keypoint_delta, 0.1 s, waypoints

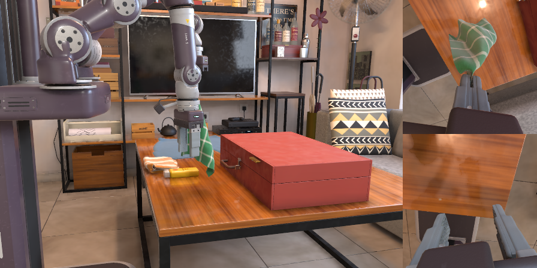R -38 233 999, 1 100 1, 52 0 -85, 60. L -30 73 1152, 0 100 0, 93 0 -37, 2. Base. Camera 423, 0 18 98, 100 0 0

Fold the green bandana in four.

R483503515531495520531498531 L505499506496501505503500498 B500499500
